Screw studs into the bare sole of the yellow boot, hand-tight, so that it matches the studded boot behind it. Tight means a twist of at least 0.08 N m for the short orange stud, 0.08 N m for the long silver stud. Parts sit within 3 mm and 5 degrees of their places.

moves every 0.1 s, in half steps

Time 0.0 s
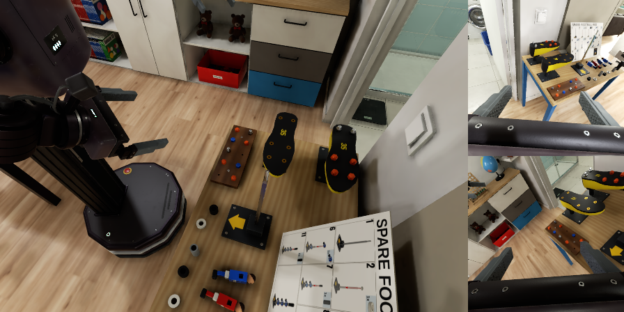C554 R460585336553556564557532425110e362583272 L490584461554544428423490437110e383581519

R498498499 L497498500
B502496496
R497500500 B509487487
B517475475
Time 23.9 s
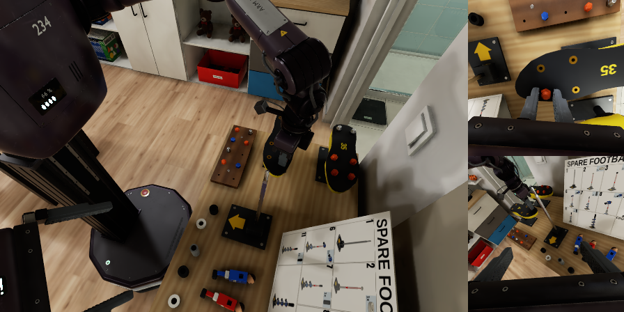C554 R463585274567556548536533412110e352584238 L537632344500600500554500584016e491541400

hold
hold
L498500503500508500500
L498500503500548500494
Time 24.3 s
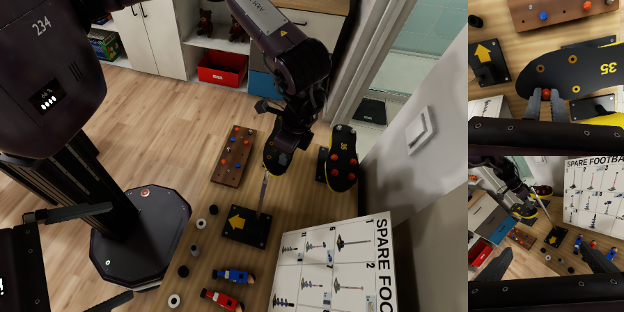C554 R463585274567556548536533412110e352584238 L536632344500600500561500579015e491541400

L498500503501590498500e495476487
L498500503501608498500
L498500503500612500500
L498500503500614500500
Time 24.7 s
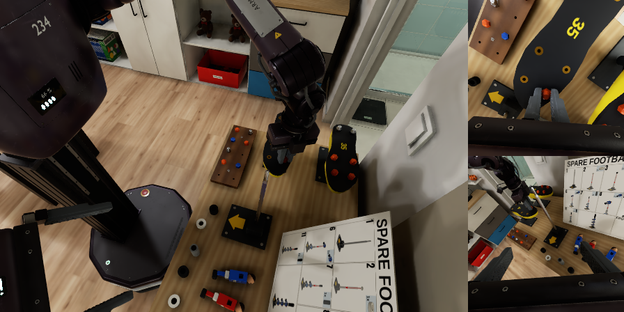C554 R462585274567556548536533412110e352584238 L536632344500600500600500509014e490535398

L498500503500614500500e499496492
L498500503501612498500
L498500503500612500500e500502497
L498500503500612500500e502510497
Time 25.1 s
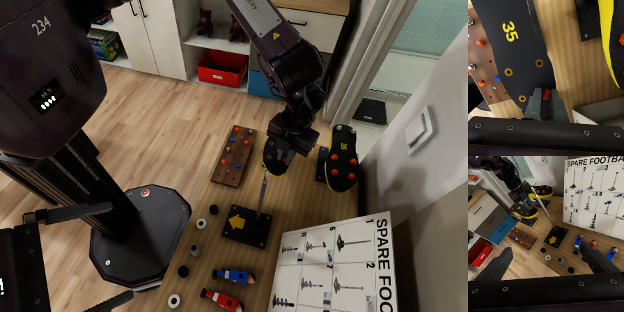C554 R463585274567556548536533412110e352584238 L536632344500600500571500429014e490534397

L499500502500612500500e501506496
L499500502500614500500e501506496
L499500502501614498500
L499500502501612498500e499500494
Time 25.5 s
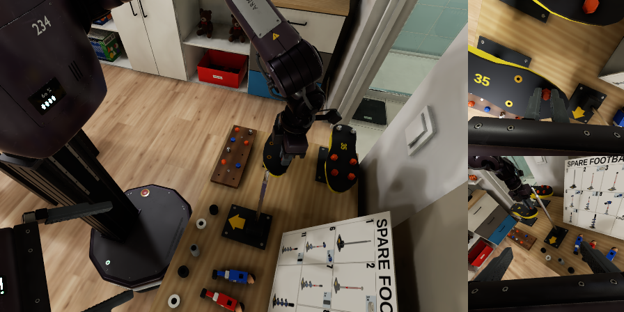C554 R463585274567556548536532412110e352584238 L536632344500600500492500400014e490533397

L499500502500612500500e503512500
L499500502500614500500
L499500502500612500500e500500497
L499500502500612500500e501506498
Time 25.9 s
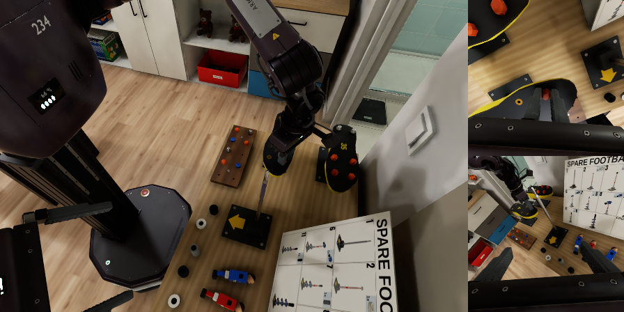C554 R463585274567556548536532412110e352583238 L536632344500600500419501442014e490534397

L499500502500614500500e500504500
L499500502500614500500e501506498
L499500502500612500500e501504496
L499500502500612500500e499498494
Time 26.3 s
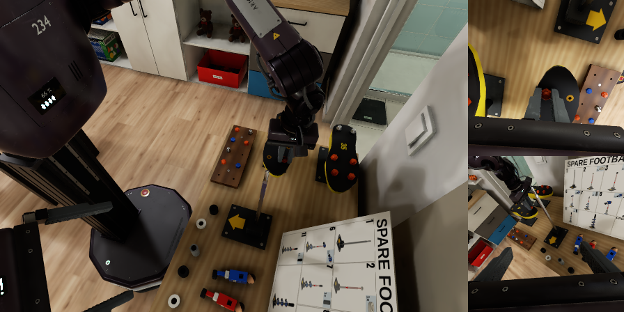C554 R463585274567556548536533412110e352584238 L536632344501600500403501525014e490534397

L497500500500614500500
L497500500500612500500
L497500500500604500510
L497500500500566500500
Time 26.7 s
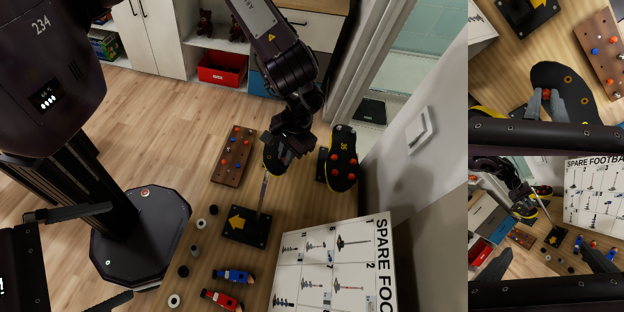C554 R463585274567556548536533412110e352583238 L536632344501600500450501587014e489529395

hold
L498498503500502500500
hold
hold
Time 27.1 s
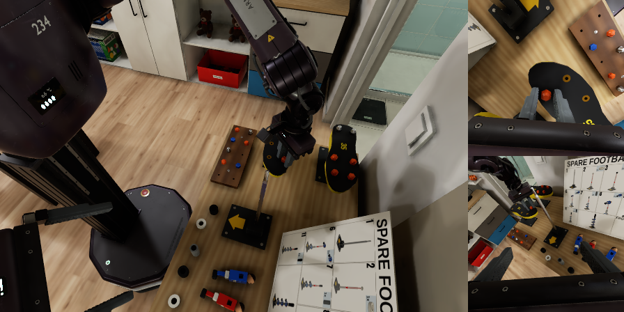C554 R463585274567556548536533412110e352583238 L536632344500600500454500589024e488529395

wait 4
L500498503
hold
hold
hold
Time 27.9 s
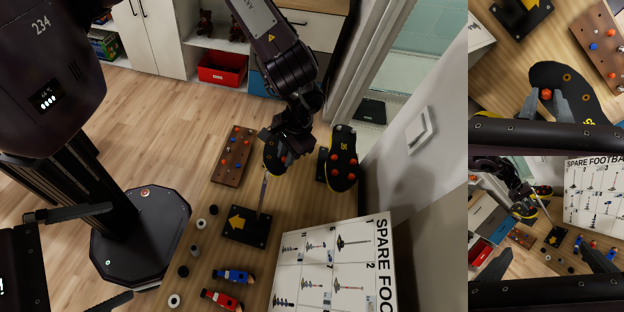C554 R463585274567556548536533412110e352583238 L537632344500600500453500588024e488529395

L498498503500452500500
L498498503500404500500
L498500503499388502500
L498500503499386502500
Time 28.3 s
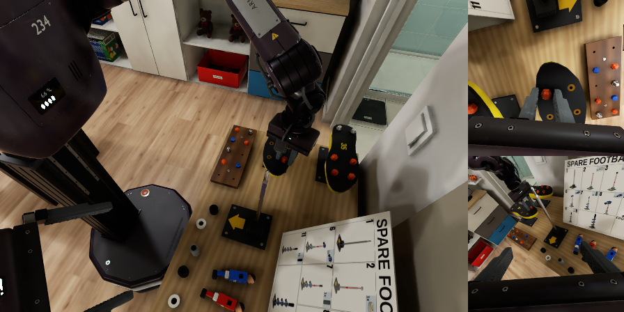C554 R463585274567556548536533412110e352583238 L536632344500600500412500548024e490533397

L498498503500388500500
L498498503500388500500
L498500503500388500500
L498500503500388500500
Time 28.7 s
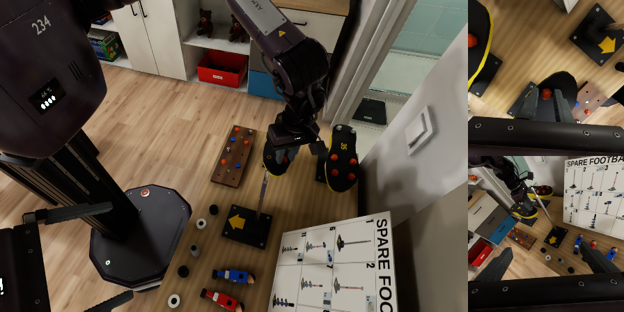C554 R463585274567556548536533412110e352583238 L536632344500600500407500464024e491539400

L499498502500388500500e501512498
L499498502500388500500e499500494
L499498502500386500500e500502493
L496498502500386500500e500502493
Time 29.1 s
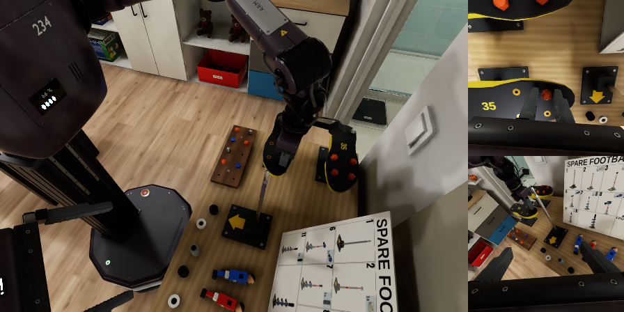C554 R463585274567556548536533412110e352584238 L537632344500600500468500405024e492541400

L498500503500388500500e500502493
L498500503500388500500e501506496
L498498503500386500500e500502493
L498498503500388500500e499498494
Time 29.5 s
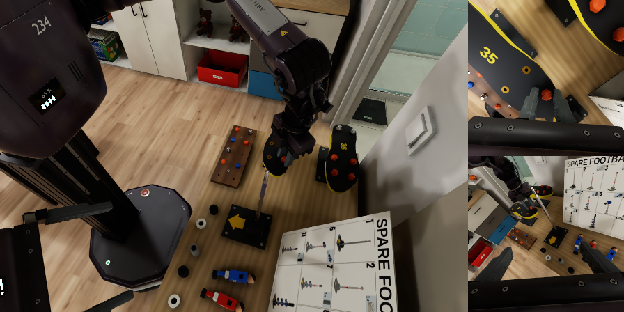C554 R463585274567556548536533412110e352584238 L536632345500600500552500415024e492541400

L499498502500388500500e500504493
L499498502500386500500e500504493
L498500503500388500500e500502493
L498500503500388500500e500502497
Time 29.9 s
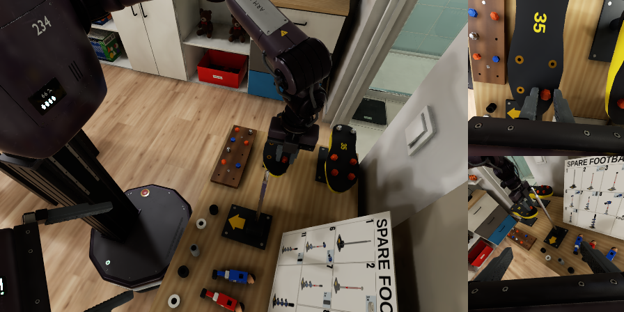C554 R463585274567556548536533412110e352584238 L537632344500600500599500484024e492541400

L498498503500386500500e499498494
L499498502500386500500e499498494
L497498500500386500500e501506496
L496500502500396500485e500502497
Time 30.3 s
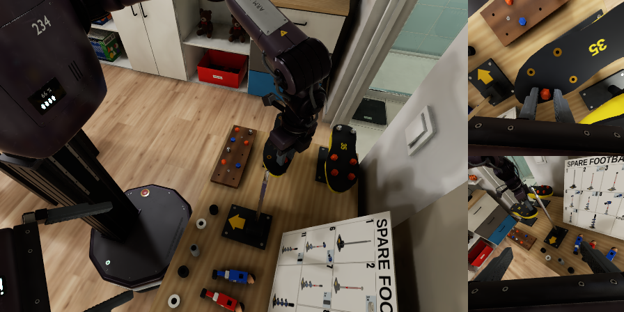C554 R463585274567556548536532412110e352584238 L536632344500600500575500566024e492541400

L498500503500436500500
L499498502500478500500
hold
hold
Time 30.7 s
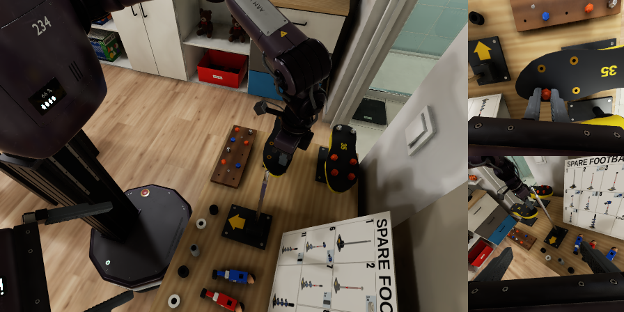C554 R463585274567556548536533412110e352584238 L536632344500600500553500585015e492541400

hold
L498498503498508499494
L498498503498548499500
L498498503500592500500e495476487
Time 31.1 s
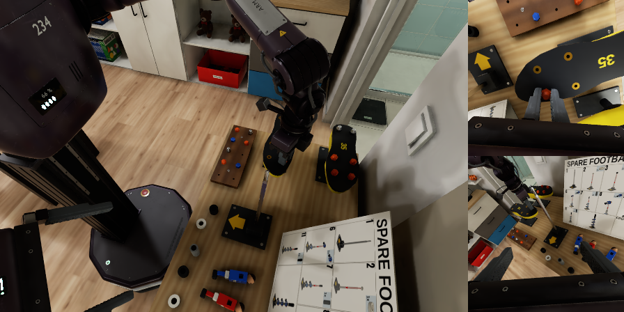C554 R463585274567556548536533412110e352584238 L536632344500600500573500568014e491540400

L498498503500610500500
L498498503500612500500
L498498503500612500500
L498498503501612498500e498494489
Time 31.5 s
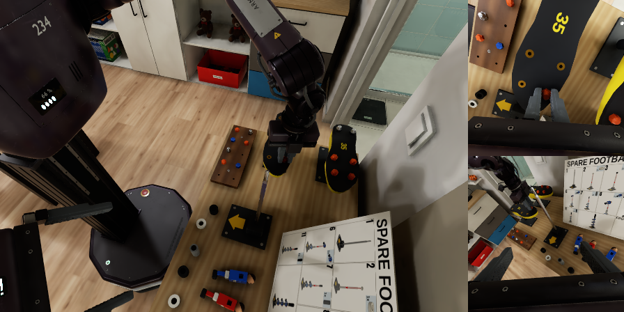C554 R463585274567556548536533412110e352584238 L536632344500600500599500488014e490534398

L498498503501614498500e500502493
L498498503500614500500e500504493
L498498503500612500500e501504496
L498498503500612500500e501504496
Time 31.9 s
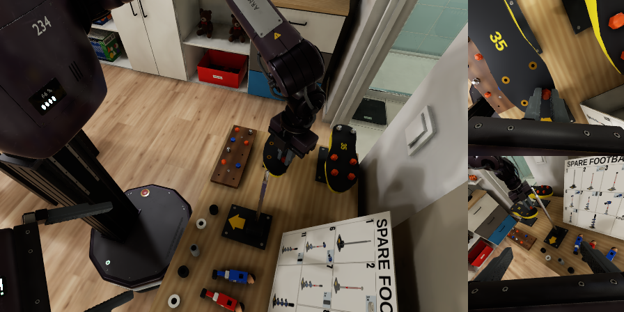C554 R463585274567556548536533412110e352584238 L536632344500600500555500417014e490534398

L498498503500612500500e501504496
L498498503500614500500e499500494
L498498503500612500500e499500494
L498498503500612500500e499502494
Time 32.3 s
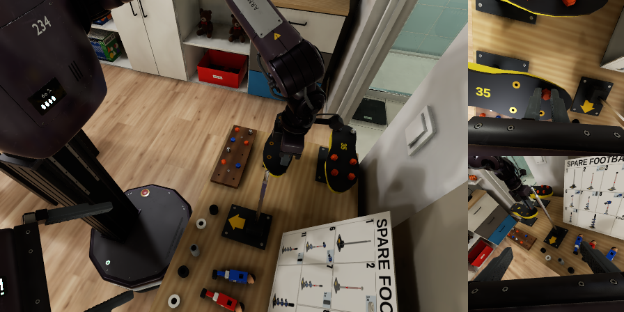C554 R463585274567556548536533412110e352584238 L536632344500600500472500404014e490534397

L498498503500612500500e501504496
L498498503500614500500e499500494
L498498503500612500500e499500494
L498498503500612500500e501504496
